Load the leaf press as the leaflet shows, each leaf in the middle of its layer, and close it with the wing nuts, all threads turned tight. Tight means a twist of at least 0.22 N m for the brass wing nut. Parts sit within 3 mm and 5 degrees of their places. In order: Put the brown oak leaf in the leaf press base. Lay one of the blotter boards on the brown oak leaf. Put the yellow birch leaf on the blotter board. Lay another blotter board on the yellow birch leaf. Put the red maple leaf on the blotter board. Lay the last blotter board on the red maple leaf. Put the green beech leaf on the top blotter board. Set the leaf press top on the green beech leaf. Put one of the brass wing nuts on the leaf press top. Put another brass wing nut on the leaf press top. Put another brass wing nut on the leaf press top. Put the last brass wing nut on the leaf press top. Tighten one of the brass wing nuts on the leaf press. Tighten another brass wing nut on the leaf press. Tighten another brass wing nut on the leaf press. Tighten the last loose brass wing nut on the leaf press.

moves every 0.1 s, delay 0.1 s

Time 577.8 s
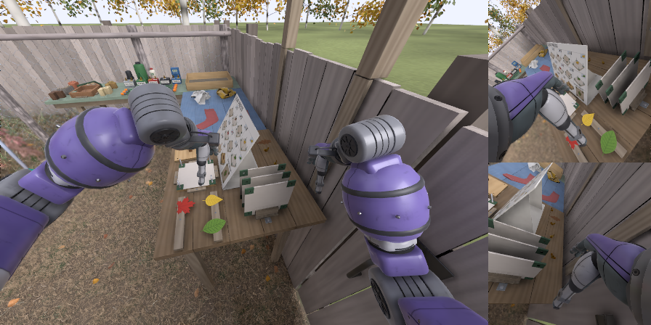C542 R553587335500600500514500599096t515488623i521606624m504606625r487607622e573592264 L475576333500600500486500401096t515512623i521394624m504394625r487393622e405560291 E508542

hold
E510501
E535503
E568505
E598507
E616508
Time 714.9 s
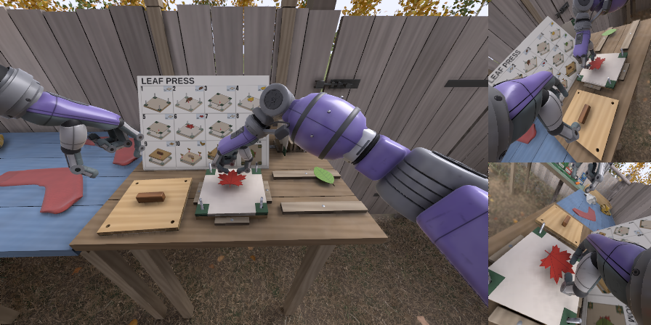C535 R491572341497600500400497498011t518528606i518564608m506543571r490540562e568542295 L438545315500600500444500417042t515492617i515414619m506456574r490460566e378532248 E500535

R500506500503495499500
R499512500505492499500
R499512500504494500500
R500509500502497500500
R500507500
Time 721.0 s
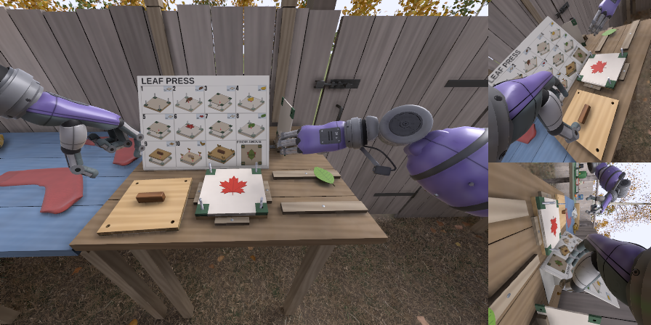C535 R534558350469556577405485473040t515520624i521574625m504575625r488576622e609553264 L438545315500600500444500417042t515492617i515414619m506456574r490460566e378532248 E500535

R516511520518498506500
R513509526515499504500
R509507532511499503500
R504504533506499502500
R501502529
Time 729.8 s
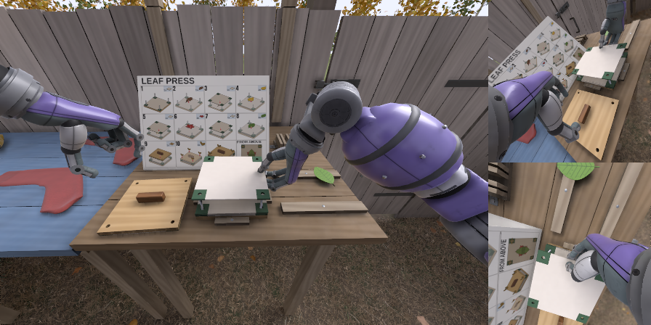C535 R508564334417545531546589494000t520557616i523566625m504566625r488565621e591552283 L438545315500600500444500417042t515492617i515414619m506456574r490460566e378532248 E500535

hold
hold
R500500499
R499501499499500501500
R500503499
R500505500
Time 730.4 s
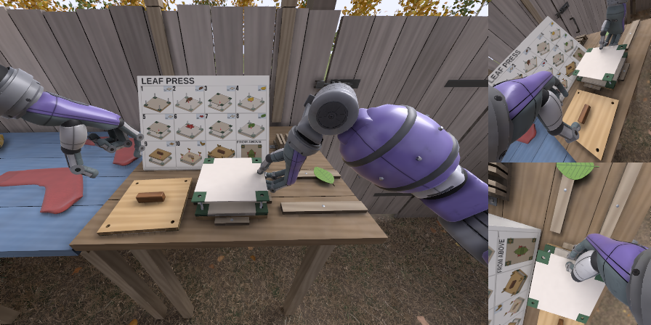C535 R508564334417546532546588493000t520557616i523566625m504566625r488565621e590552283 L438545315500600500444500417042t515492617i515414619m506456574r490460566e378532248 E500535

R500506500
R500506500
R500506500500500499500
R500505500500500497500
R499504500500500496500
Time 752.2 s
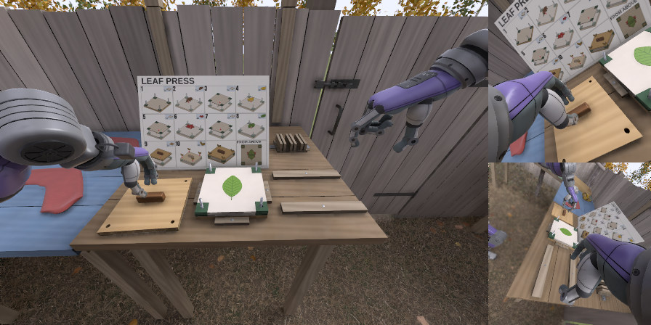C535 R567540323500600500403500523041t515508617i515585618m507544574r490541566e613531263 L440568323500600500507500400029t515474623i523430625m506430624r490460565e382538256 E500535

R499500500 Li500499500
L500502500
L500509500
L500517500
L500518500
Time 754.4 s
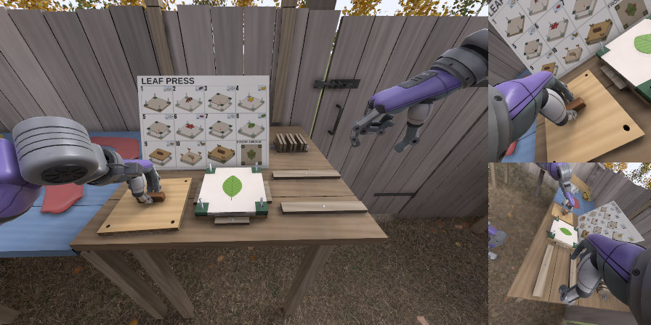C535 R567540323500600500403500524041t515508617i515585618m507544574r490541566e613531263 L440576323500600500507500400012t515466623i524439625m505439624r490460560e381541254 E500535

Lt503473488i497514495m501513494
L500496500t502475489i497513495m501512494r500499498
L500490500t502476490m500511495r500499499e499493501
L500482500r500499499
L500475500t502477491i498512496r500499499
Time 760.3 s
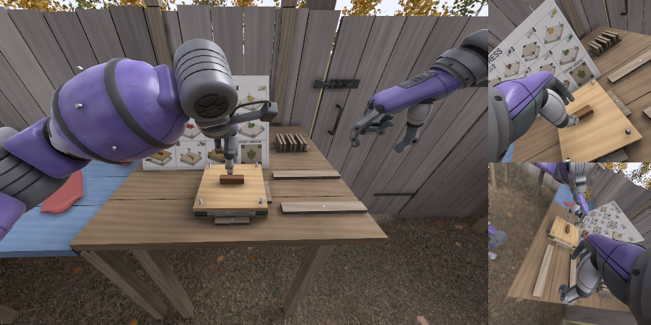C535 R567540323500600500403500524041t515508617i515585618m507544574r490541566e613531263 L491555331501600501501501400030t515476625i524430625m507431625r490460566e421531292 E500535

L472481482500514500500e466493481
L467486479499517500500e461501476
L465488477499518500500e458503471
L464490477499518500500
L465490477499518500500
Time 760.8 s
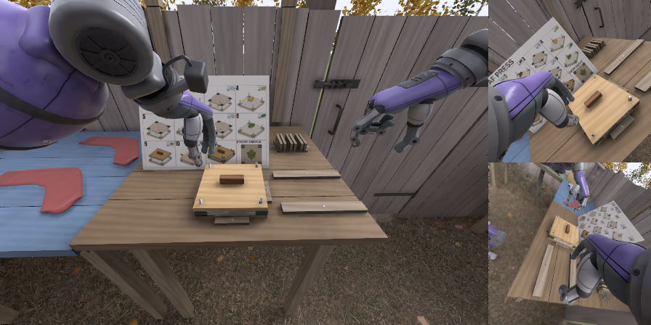C535 R567540323500600500403500524041t515508617i515585618m507544574r490541566e613531263 L476544322501600501475501403030t515476625i524430625m507431625r490460566e402526281 E500535

L464489477499518500500
L465489478500518500500
L464489477500518501500
L466489478499518501500
L469490480499516500500
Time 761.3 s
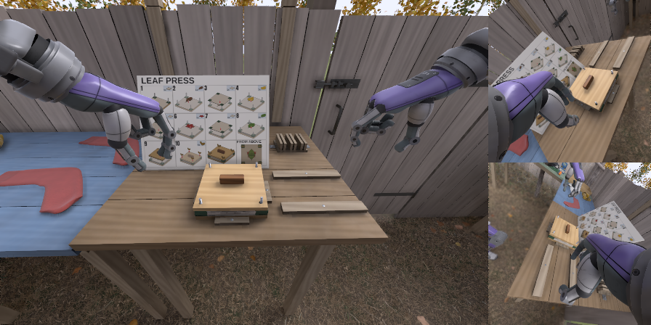C535 R567540323500600500403500524041t515508617i515585618m507544574r490541566e613531263 L457538309500600501444501417030t515476625i524430625m507431625r490460566e385529262 E500535

L477493486499512500500
L489497493
hold
L501500501500500500500
hold
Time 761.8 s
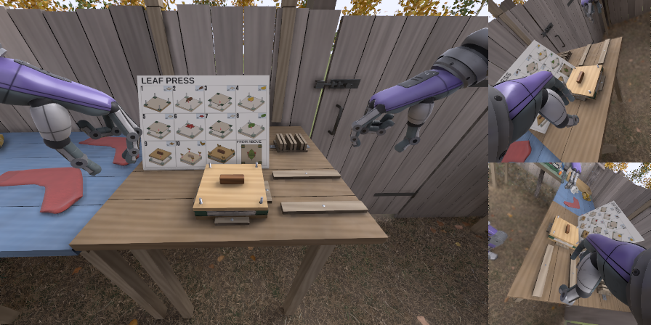C535 R567540323500600500403500524041t515508617i515585618m507544574r490541566e613531263 L448535303500600500431500428030t515476625i524430625m507431625r490460566e380529252 E500535

hold
R500498500 L500498500
R500491500e498495501 L500491499e504501507
R500482499501500500500e497488501 L500483499e506497510
R500476500e496483502 L500477500e508492511
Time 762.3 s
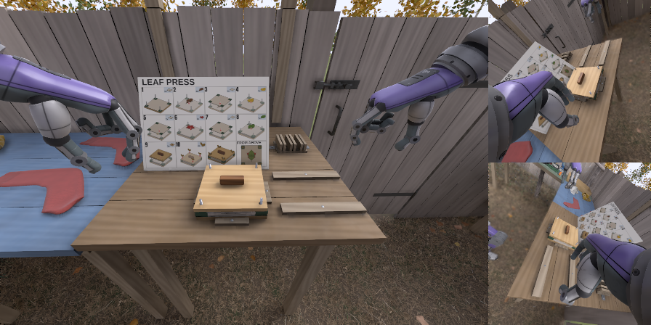C535 R567539324500600500403500524041t515508617i515585618m507544574r490541566e613532264 L448534303501600500431501428030t515476625i524430625m507431625r490460566e381532254 E500535

R500473500e495480504 L500473500e508488511
R500475500e495480503 L500475501e508486510
R500477500e496480502 L500478500e506485506
R500480500e497481501 L500480500e505485504
R500484501e498483500 L500484501e504487503
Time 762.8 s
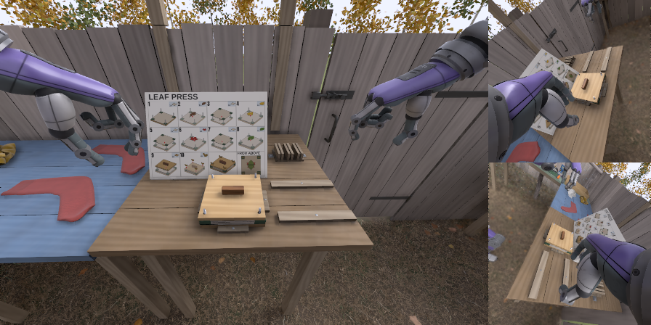C535 R567538326500600500403500524041t515508617i515585618m507544574r490541566e610534268 L448533306501600500431500428030t515476625i524430625m507431625r490460566e385537262 E500535

R500492501e499489499 L500491501e504493502
R500499501499500500500e499497500 Le503500502
Re499500501
hold
hold
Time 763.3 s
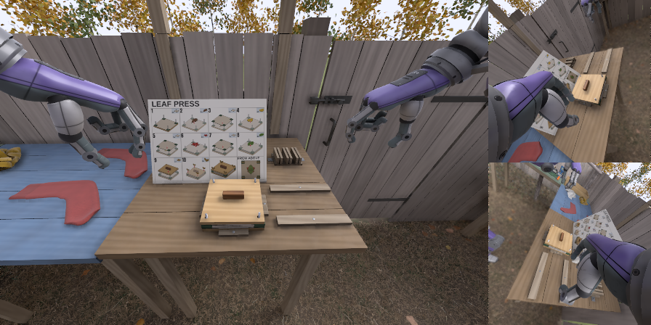C535 R567540328500600500403500524041t515508617i515585618m507544574r490541566e610534269 L448535308500600500431500428030t515476625i524430625m507431625r490460566e386539264 E500535

hold
Lt500502500i500497501
Lt500510501i499488502m499510494
Lt500522501i496477501m498524475
Lt500529499i495471498m499523461
Lt500526497i494477496m500511463
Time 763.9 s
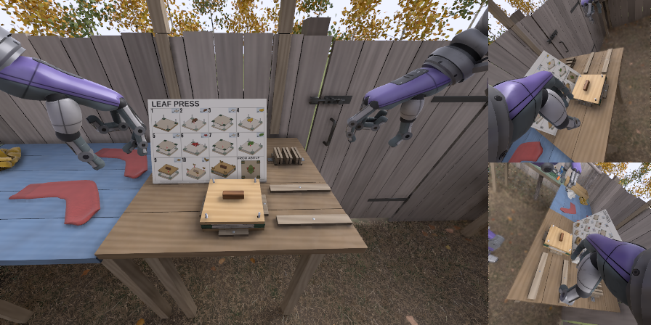C535 R567540328500600500403500524041t515508617i515585618m507544574r490541566e610534269 L448535307500600500431500428041t515487626i522417627m506444615r490460566e386539264 E500535

Li498488497m501502477
Li497496499m501501490
Lm501501495
hold
Ri500501501 Lm500500499
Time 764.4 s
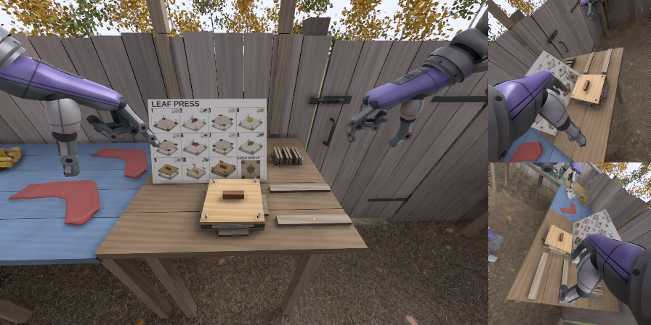C535 R567540328500600500403500524041t515508617i515585618m507544574r490541566e610534269 L448535307500600500431500428072t515512623i516394624m506456575r490460566e386539264 E500535

Rt501496503i499505504
Rt501489506i499512506
Rt497485505i500516504
Rt500487503i501513501
Rt501491500
hold
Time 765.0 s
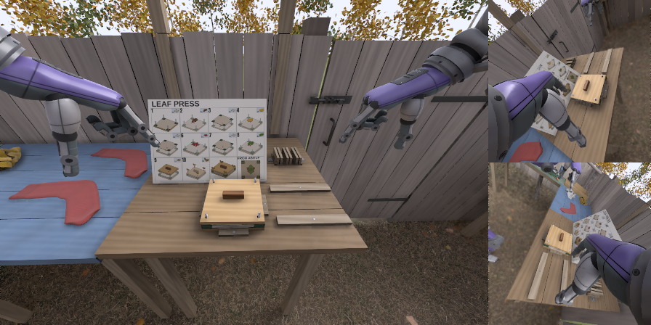C535 R567540328500600500403500524063t514494623i514601624m507544574r490541566e610534269 L448535307500600500431500428072t515513623i515394624m506456574r490460566e386539264 E500535

hold
Rt500499500
hold
hold
R498500500501499501500
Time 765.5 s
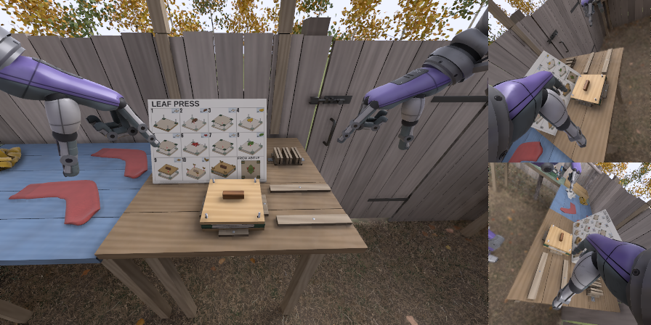C535 R567540328500600500403500524072t515488623i515605624m507544574r490541566e610534269 L448535307500600500431500428072t515513623i515394624m506456574r490460566e386539264 E500535

R493500501503496503500
R488499502506493507500
R483497502508490510500
R479495502510488513500e501507498
R474492503513487516500e501508498
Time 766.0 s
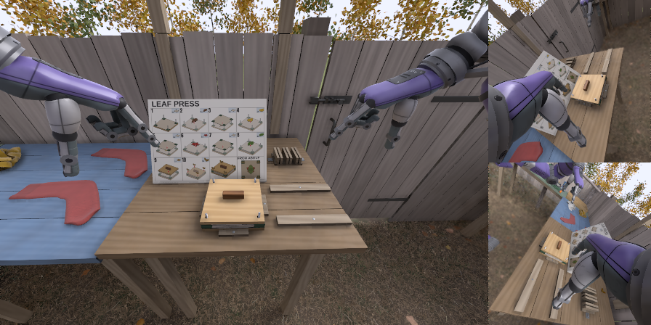C535 R561539329488599509402487511072t515488623i515605624m507544574r490541566e609536269 L448535307500600500431500428072t515513623i515394624m506456574r490460566e386539264 E500535

R471489503516486519500e501512497
R470485502518486522500e500516497
R470480502520488526500e500516497
R471474502522490529500e501517495
R476468502522494531500e501518494
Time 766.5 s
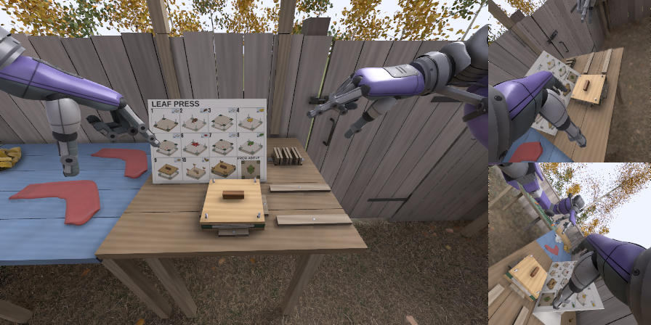C535 R545531331451582529413455481072t515488623i515605624m507544574r490541566e610543268 L448535307500600500431500428072t515513623i515394624m506456574r490460566e386539264 E500535

R483464504522498533500e500520494
R492461507522504534500e500521493
R502460512521510534500e500522491
R513463516517516533500e500522489
R526468523507521534500e499524488
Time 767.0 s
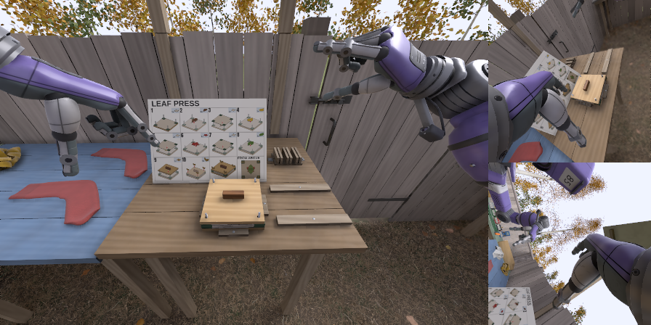C535 R538507336420519557451425456072t515488623i515605624m507544574r490541566e610553265 L448534307500600500431500428072t515513623i515394624m506456574r490460566e386539264 E500535

R538476530495522535500e498523489
R547488535485521533500e497521490
R553504538478521531500e497522488
R554523538473520529500e497522487
R551541535469519525500
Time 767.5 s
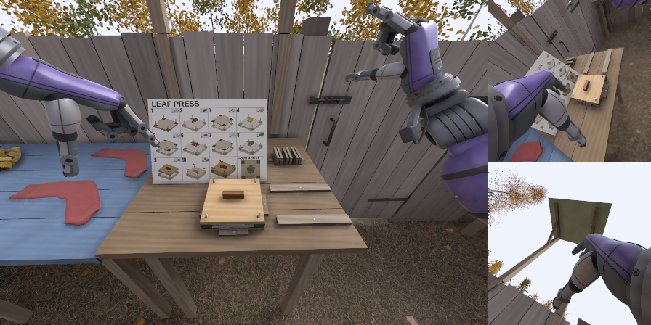C535 R562500354447494585491401487072t515488623i515605624m507544574r490541566e609564259 L448534307500600500431500428072t515513623i515394624m506456574r490460566e386539264 E500535

R545556528465516521500e496521485
R537568520463512518500e496520483
R526578509461507514500e496519483
R519580498462504508500e497516482
R515577488463502502500e500512482
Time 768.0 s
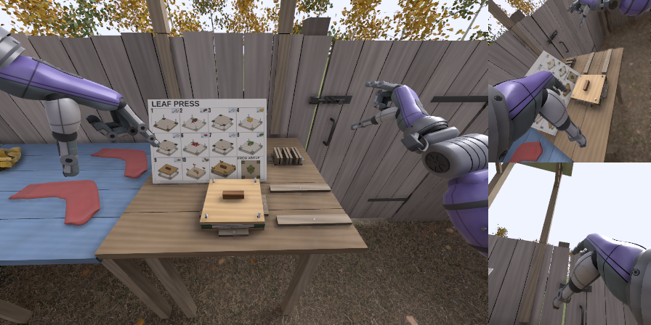C535 R582536365463539584526417549072t515488623i515605624m507544574r490541566e608574250 L448534307500600500431500428072t515513623i515394624m506456574r490460566e386539264 E500535

R514572478464500498500e501508482
R527559472469502492500e502506483
R543543469474505486500e502504485
R549534466477505484500e503502487
R546528462479503485500e503501487
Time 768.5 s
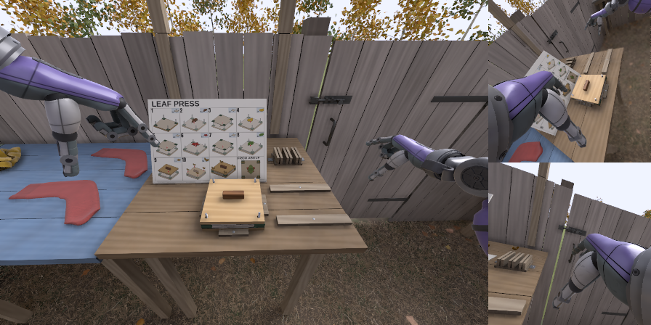C535 R595567352472579555523450583072t515488623i515605624m507544574r490541566e608579240 L448535307500600500431500428072t515513623i515394624m506456574r490460566e386539264 E500535

R541525460479502487500e502501488
R537522459480501488500e502501489
R532518461482500490500e502500490
R526515463483499493500e502500491
R521511466485499495500e502499493
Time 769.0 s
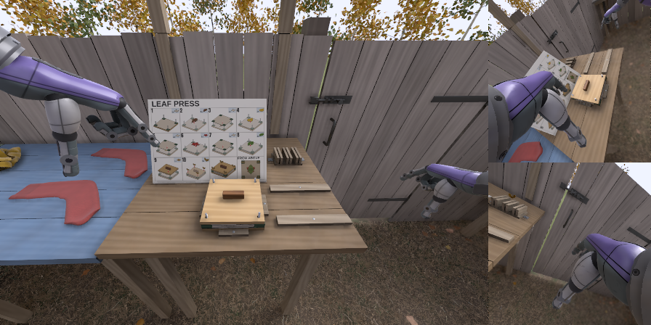C535 R618582328494598521516481597072t515488623i515605624m507544574r490541566e609580233 L448534307500600500431500428072t515513623i515394624m506456574r490460566e386539264 E500535

R517509470488499496500e502499493
R514506475490498497500e502499494
R510505481492498498500e501499497
R506503487494499498500e501499498
R504502493
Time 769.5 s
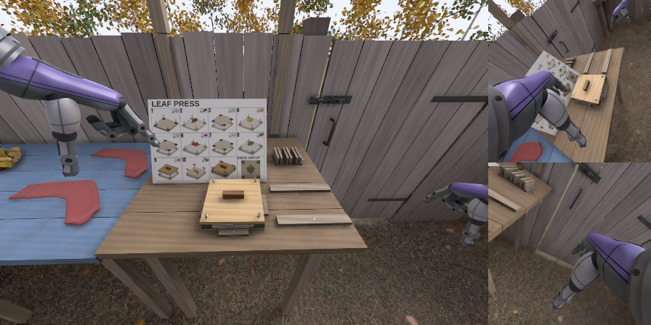C535 R626586313499600502513498599072t515488623i515605624m507544574r490541566e609580230 L448534307500600500431500428072t515513623i515394624m506456574r490460566e386539264 E500535

hold
hold
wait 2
B499499502
B499496505
B498492508
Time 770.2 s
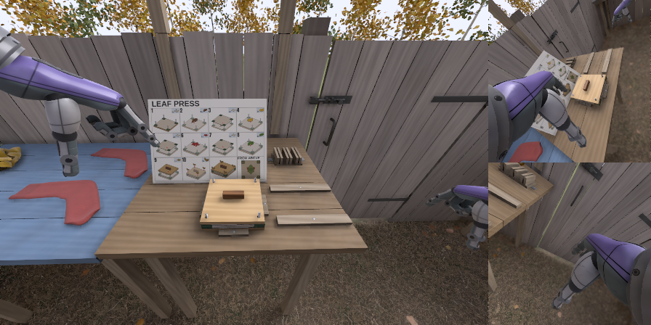C535 R627587312500600500513500599072t515488623i515605624m507544574r490541566e610580229 L448534307500600500431500428072t515513623i515394624m506456574r490460566e386539264 E500535

B497488511
B497486515
B496483518
B495480521
B495477523
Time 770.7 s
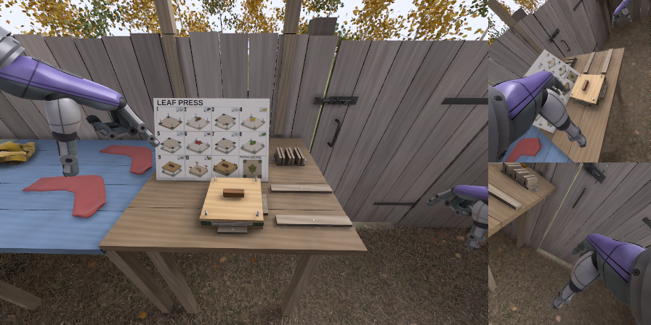C535 R627587312500600500513500599072t515488623i515605624m507544574r490541566e610580230 L448534307500600500431500428072t515513623i515394624m506456574r490460566e387539263 E500535

B494474527
B494473529
B493470532
B493468533
B493467534
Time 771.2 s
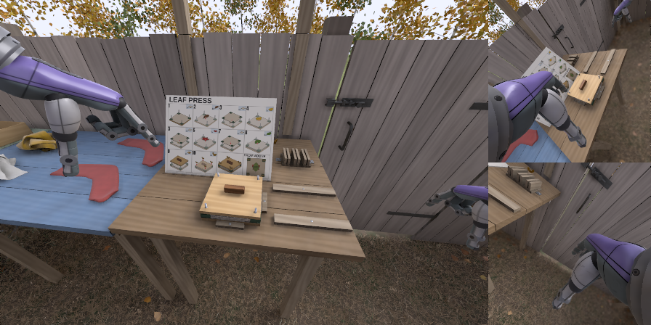C535 R627586312500600500513500599072t515488623i515605624m507544574r490541566e610580229 L448535307501600500431501428072t515513623i515394624m506456574r490460566e386539264 E500535

R500500500 B492465537
B492463538
B492461540
B492461540
B491460542
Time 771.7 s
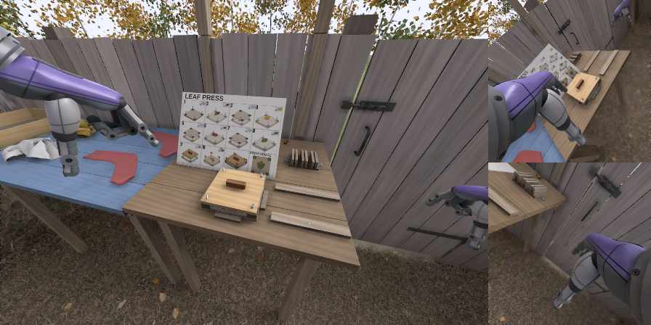C535 R627586312500600500513500599072t515488623i515605624m507544574r490541566e611580231 L448534308501600500431501428072t515513623i515394624m506456574r490460566e387539262 E500535

B491460542
B491459543
B491459543
B492461541
B492460541
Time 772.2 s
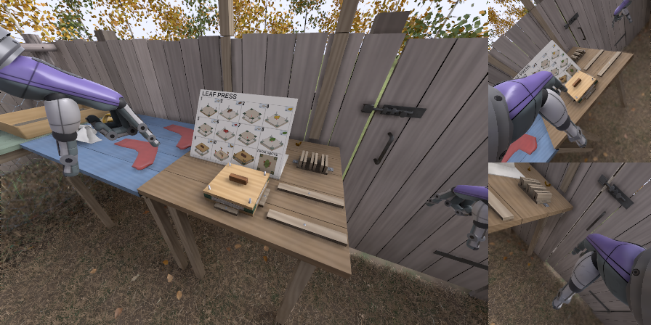C535 R626587312500600500513500599072t515488623i515605624m507544574r490541566e611580231 L448534307500600500431501428072t515513623i515394624m506456574r490460566e387539262 E500535

B492461540
B491462539
B492464538
B492466536
B493467535
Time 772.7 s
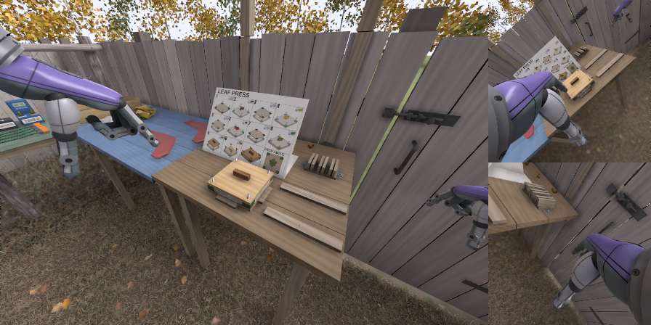C535 R626587312500600500513500599072t515488623i515605624m507544574r490541566e609580230 L448534307500600500431501428072t515513623i515394624m506456574r490460566e386539264 E500535

B493469533
B494471530
B494474527
B494476525
B495479522
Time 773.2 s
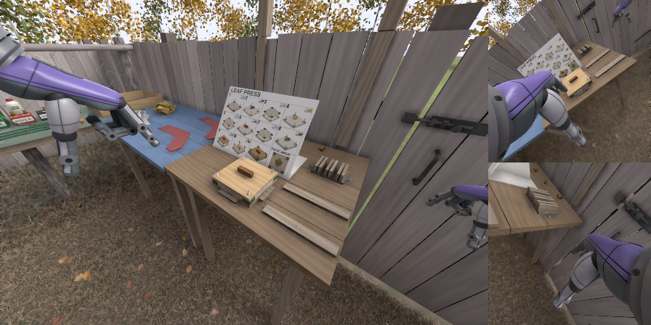C535 R626587312500600500513500599072t515488623i515605624m507544574r490541566e610580229 L448534307500600500431500428072t515513623i515394624m506456574r490460566e386539264 E500535

B496481519
B496484517
B497487514
B498491510
B498494506
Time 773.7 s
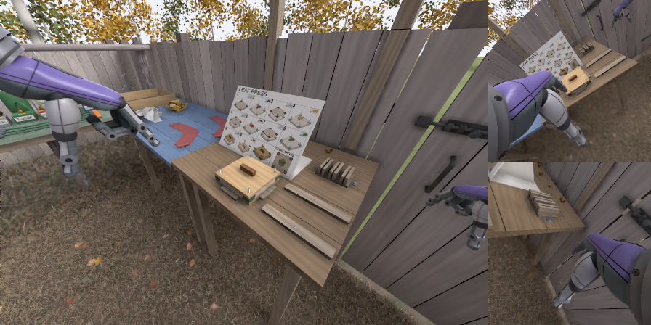C535 R626587312500600500513500599072t515488623i515605624m507544574r490541566e610580230 L448534307500600500431500428072t515513623i515394624m506456574r490460566e386539263 E500535

B499497503
B500498502
B500496505
B500492510
L501500500 B500487515
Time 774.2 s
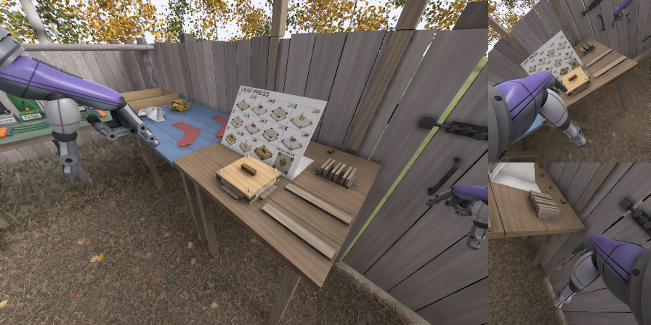C535 R627586312500600500513500599072t515488623i515605624m507544574r490541566e610580229 L448535307500600500431500428072t515513623i515394624m506456574r490460566e386539264 E500535

B500483519
B500479523
B500476528
B500472532
B501469535
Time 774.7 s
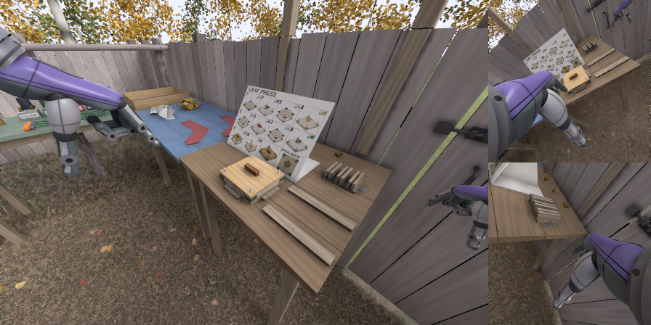C535 R627586312500600500513500599072t515488623i515605624m507544574r490541566e610580229 L448535308501600500431501428072t515513623i515394624m506456574r490460566e386539264 E500535

B501467538
B501465541
B501464542
B501462544
B501461544
